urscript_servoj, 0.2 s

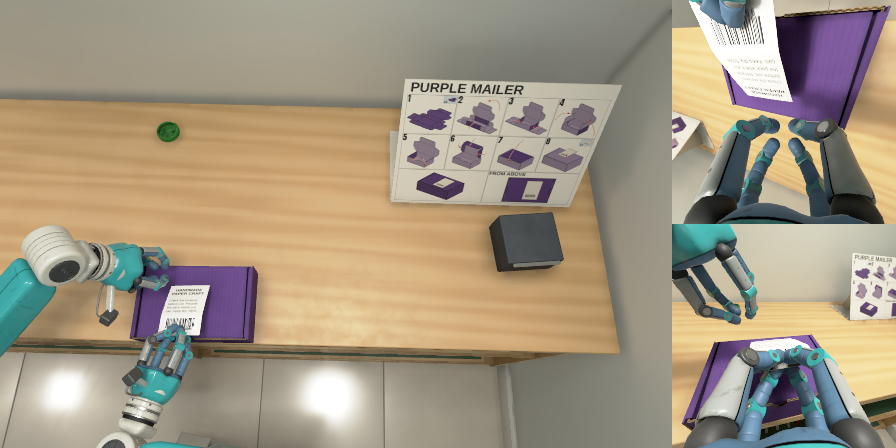R joints 64 7 -82 89 -17 -96 -132, 523 36 970, 98 -5 -20, -17 -75 -64, 0, tips 0 -7 121, 6 0 120, 0 6 121, -6 0 120. L joints 66 20 -31 58 60 -87 2, 619 102 981, 18 -34 -92, -81 48 -34, 18, tips 0 16 123, 16 0 123, 0 -16 123, -16 0 123. Torso joints 481. Base. Camera 475 -264 1845, 33 6 -94, 20 -98 1
servoj([1.1112, 0.1282, -1.4340, 1.5491, -0.2893, -1.6740, -2.2995]) # right
rq_move(255) # right
set_thumb([0.000, -0.007, 0.121]) # right
set_index([0.006, 0.000, 0.120]) # right
set_middle([0.000, 0.006, 0.121]) # right
set_ring([-0.006, 0.000, 0.120]) # right
servoj([1.1601, 0.3525, -0.5413, 1.0190, 1.0392, -1.5217, 0.0313]) # left
rq_move(218) # left
set_thumb([0.000, 0.016, 0.123]) # left
set_index([0.016, 0.000, 0.123]) # left
set_middle([0.000, -0.016, 0.123]) # left
set_ring([-0.016, 0.000, 0.123]) # left
set_torso([0.481])
set_base([0.000, 0.000, 0.0000])

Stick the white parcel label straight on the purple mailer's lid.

servoj([1.1120, 0.1273, -1.4350, 1.5550, -0.2910, -1.6809, -2.3014]) # right
set_thumb([0.000, 0.001, 0.116]) # right
set_index([-0.011, 0.003, 0.108]) # right
set_middle([0.002, -0.013, 0.107]) # right
set_ring([0.010, 0.000, 0.109]) # right
servoj([1.1559, 0.3574, -0.5405, 1.0361, 1.0395, -1.5279, 0.0392]) # left
rq_move(217) # left
set_base([0.001, 0.001, -0.0153])
